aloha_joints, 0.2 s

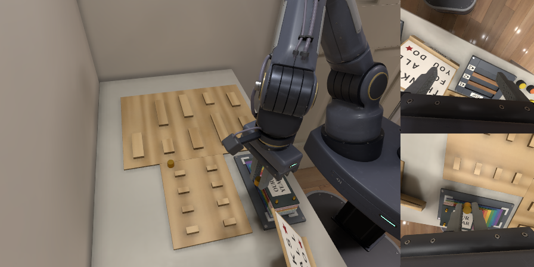R joints 7 28 30 101 -36 67 -138, 443 -142 89, 0 -1 -100, -5 -100 1, 17. L joints -15 19 0 86 -20 81 19, 460 183 196, 0 0 -100, 0 100 0, 110. Torso joints 414. Base. Camera 747 60 551, -42 -58 -70, -83 56 3
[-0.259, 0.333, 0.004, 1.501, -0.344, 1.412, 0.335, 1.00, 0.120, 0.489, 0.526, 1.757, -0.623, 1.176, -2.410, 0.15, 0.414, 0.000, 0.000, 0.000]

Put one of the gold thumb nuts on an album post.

[-0.259, 0.333, 0.004, 1.501, -0.343, 1.411, 0.335, 1.00, 0.068, 0.536, 0.585, 1.768, -0.648, 1.179, -2.529, 0.10, 0.414, 0.000, 0.000, 0.001]
